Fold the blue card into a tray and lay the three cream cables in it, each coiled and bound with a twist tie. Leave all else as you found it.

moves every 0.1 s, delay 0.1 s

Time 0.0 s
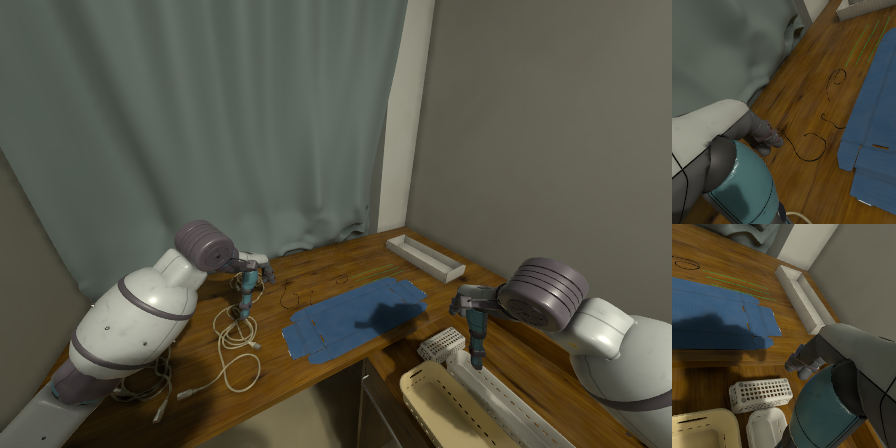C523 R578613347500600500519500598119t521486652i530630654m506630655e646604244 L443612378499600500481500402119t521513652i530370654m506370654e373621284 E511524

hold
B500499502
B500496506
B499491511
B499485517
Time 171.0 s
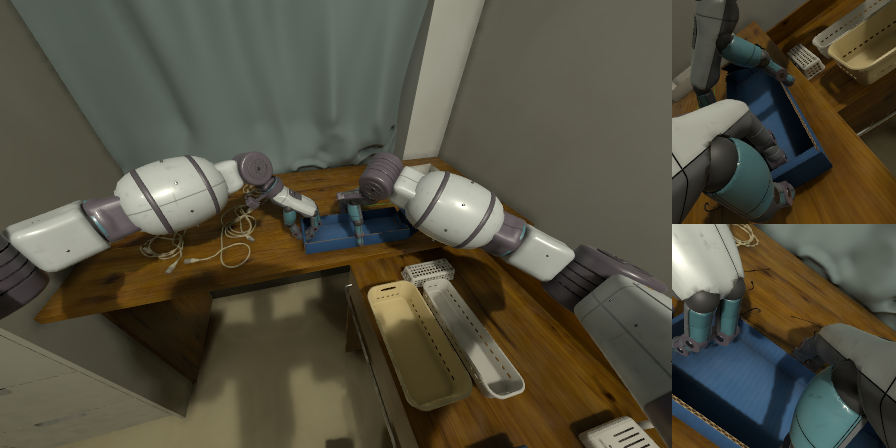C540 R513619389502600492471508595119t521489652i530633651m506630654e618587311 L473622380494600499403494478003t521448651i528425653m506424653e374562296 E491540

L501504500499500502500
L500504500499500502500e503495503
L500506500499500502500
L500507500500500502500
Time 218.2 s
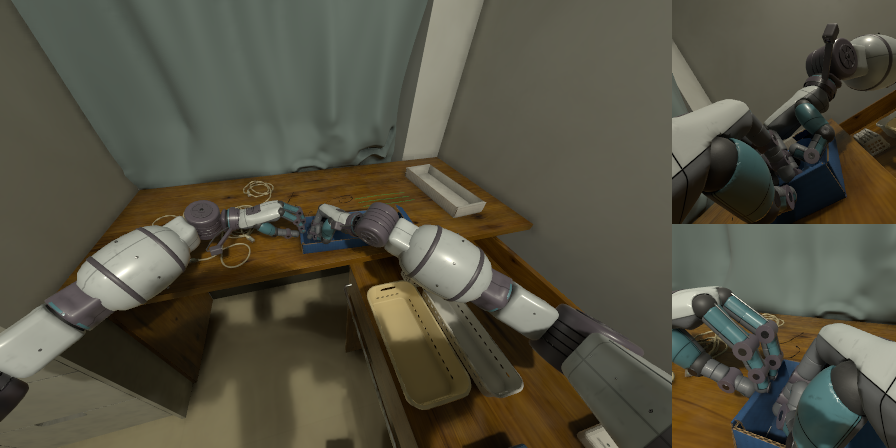C539 R481622383442581506476476594000t530555600i526560654m508555593e614613295 L469617380564574521430568478006t522452652i529428653m506425654e364598268 E491540

Ri500503500
hold
Ri499504501
Ri499505501
hold
hold
Ri499506501
hold
Ri499507501
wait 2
Rt500501500i499508502
Ri499509501
Rt500501501i499509501
Ri499509501
Ri499509501
Ri499510501
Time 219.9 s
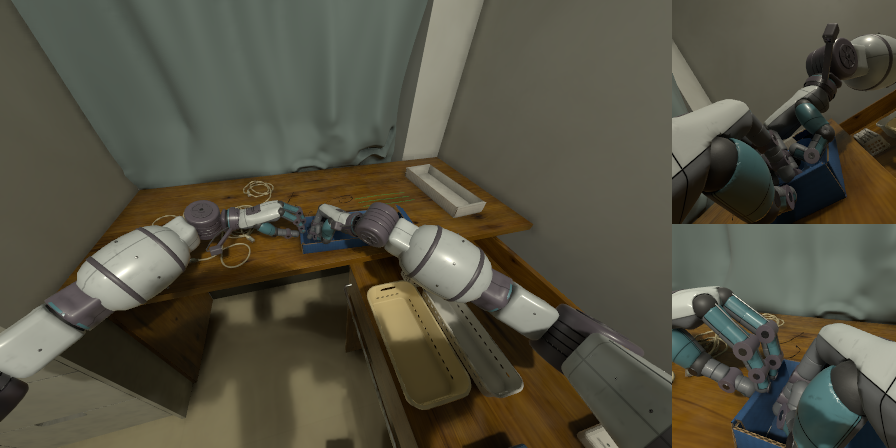C539 R481622382442581506476476594000t530555600i526560654m508555593e614613295 L469617380564574521430568478005t522452652i529428653m506425654e364598268 E491540

hold
R492508499t500501500i499508501
Li500503499
Rt499499500i499503502 Li500505498
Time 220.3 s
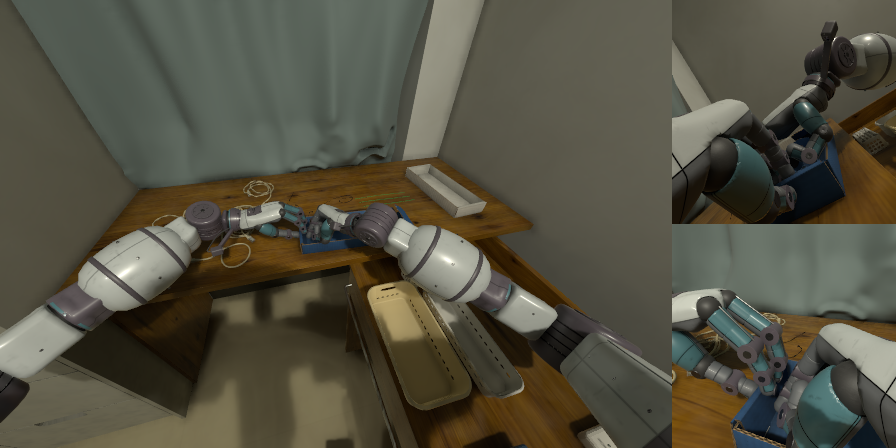C539 R481622382442581505476476594000t530556600i525565653m508555593e614613295 L469617380564574520429567478008t521452651i529425655m505423654e364598268 E491540

Lt501499500m500503499
Ri499502502 Lt501497499i500506498
Rt500498500
Ri500502501 Lt501496499i500507498m501504498
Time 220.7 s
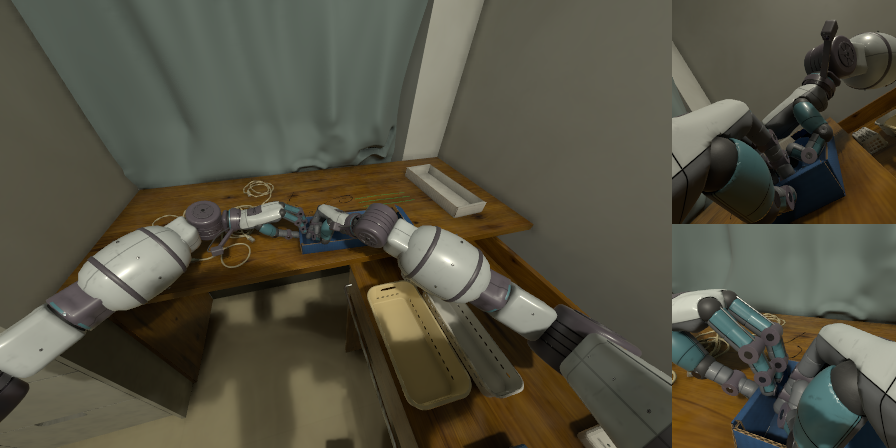C539 R480622382442581506476476594000t530556599i525563654m508555593e614613295 L469618380564574521429567478008t522452651i530425654m505423654e364598268 E491540

hold
L501505501t501494499i500508498
R496507499 L501503501
Rt499498501i500502501 L501500501t501492498i500509497m500505499
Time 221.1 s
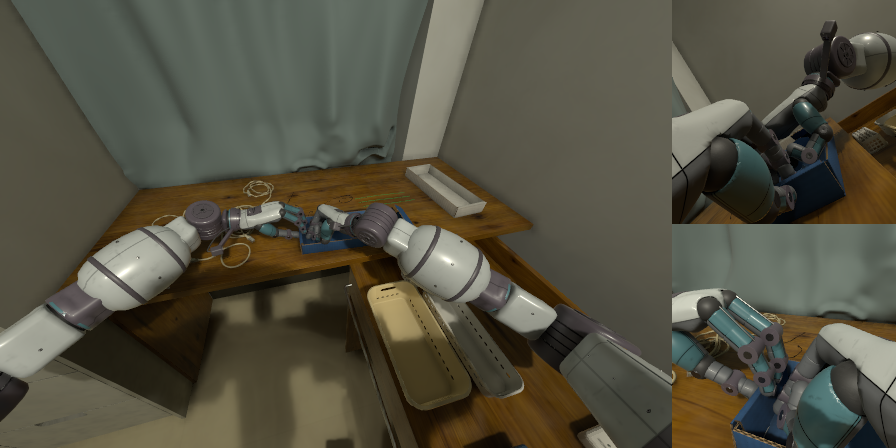C539 R480622382442581505476476594000t530555599i526562654m508555593e614613295 L469617380564574520429567478007t522452652i530426654m506423654e364598268 E491540

R496508499 L501498501
L501498501t502490497i499509497
Ri500501500
Rt500499500i499500500 Lt502488496
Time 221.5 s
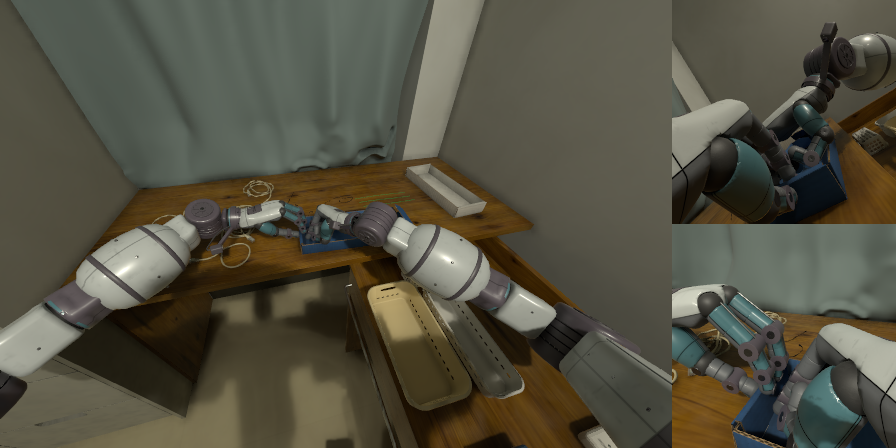C539 R480622382442582504475477594000t529554600i526562654m508555593e614612296 L470616380563575520429566478007t522454652i529428654m506425654e364597268 E491540

hold
Ri499500500
R497507499t501500500
R495506498t500501500i500499500
R494506498 L501500502
R493505498i500499500
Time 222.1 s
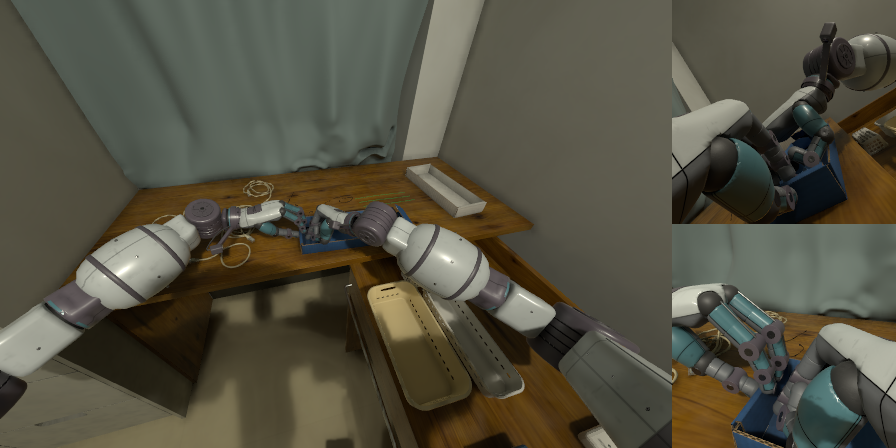C539 R480622382442582504475477594000t530554600i526561654m508555593e613612296 L470616380563575520429566478007t522454652i529428654m506425654e364597268 E491540

R494505498i500498499
Lt501492497i500503499m500501499
R496505498 L502500501t500496499i501500500m500499500
R496505498
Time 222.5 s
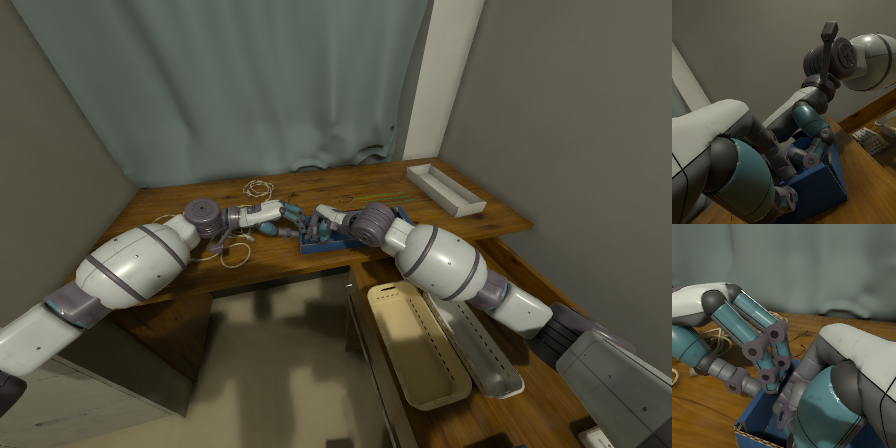C539 R479622382442582504475477594000t530555600i526560654m508555593e613613296 L470616380563575520429566478007t522454652i529428654m506425654e364597268 E491540

hold
Ri499500500 Lm500501500
hold
R494505497i499500500
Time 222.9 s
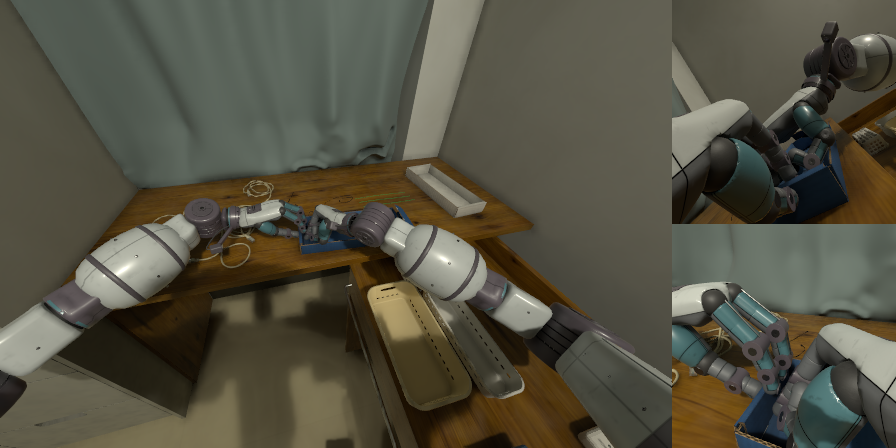C539 R479622382442582504475477594000t529554600i526560654m508555593e612613296 L470616380563575520429566478009t522456653i530428654m506424654e364597268 E491540

R491505497i500499500 L503501501
R491505497i500498499 Lt501494498
Rt501500500 Lt500495499i500502500
Ri500497499
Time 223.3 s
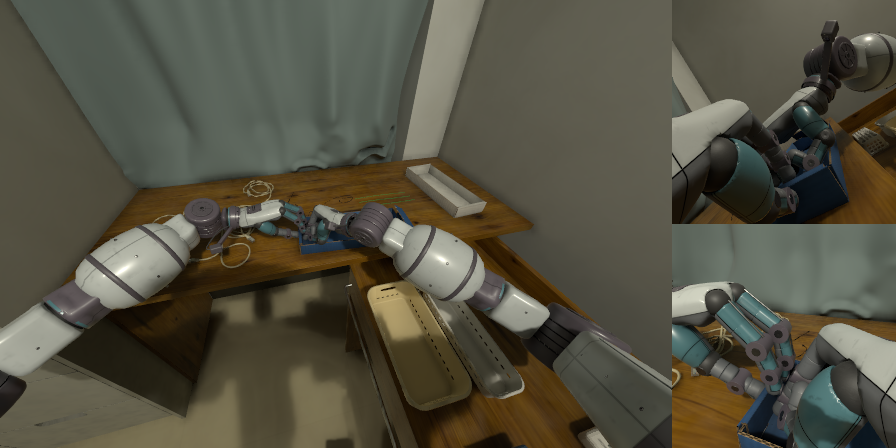C539 R478622382443582504475477594000t530555600i526561654m508555593e612613296 L470616380563575520429566478009t522456653i530428654m506425654e364597268 E491540

Ri499500500
Ri500499500 L503502501
Ri500498499 L503505502
Ri500497499 L503508501
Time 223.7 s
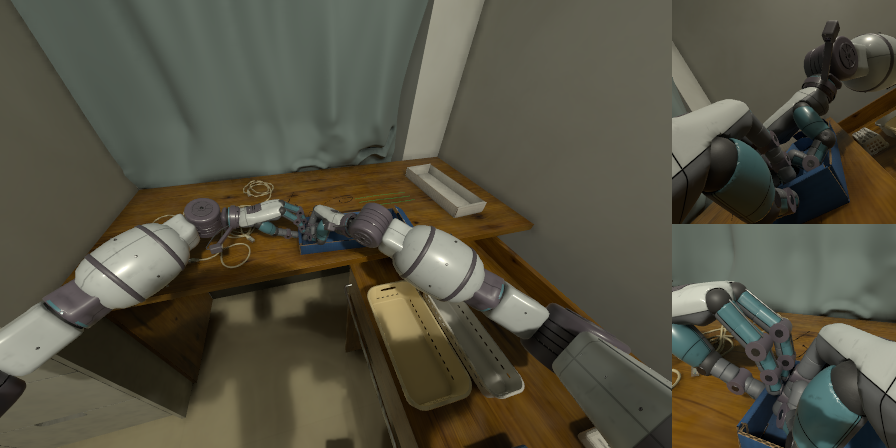C539 R478622382442582505475477594000t530555599i526560654m508555593e611614296 L469616380563575520429566478009t522457653i530429654m506425654e364597268 E491540

R496505498i500498499 L503510501
Rt499500500 L503512501
L504512502t500498499m500502499
L504511502t500498499m500502499
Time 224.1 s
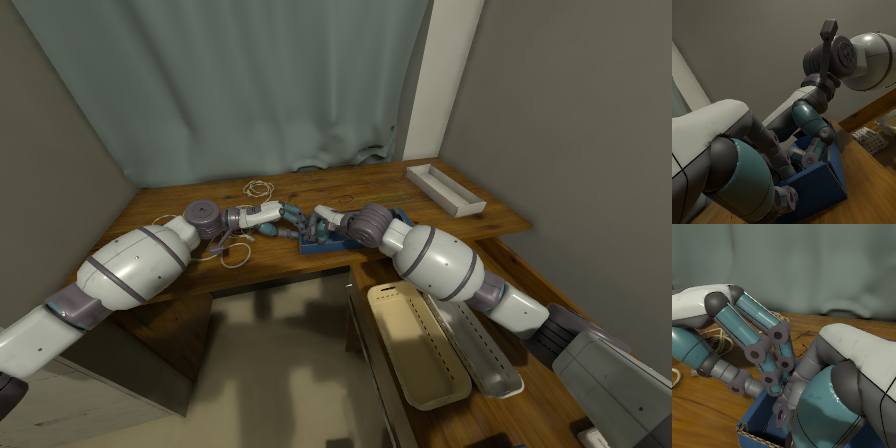C539 R478623382443582505475477594000t531555599i526560654m508555593e611614297 L469617380564575520429567478008t522454652i530427654m506424654e364598268 E491540

hold
hold
R497504498 L504507502
Rt499499501i500499500 L503504501
